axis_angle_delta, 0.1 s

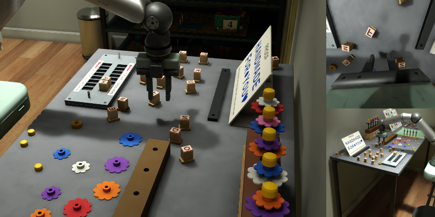R 654 27 72, -1 0 -100, 99 12 -1, 37. Base. Camera 925 -948 668, -22 82 -53, 97 24 -3

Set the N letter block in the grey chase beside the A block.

position: 4.6 -2.5 -0.3; rotation: 0.14 -0.37 0.92 1.9
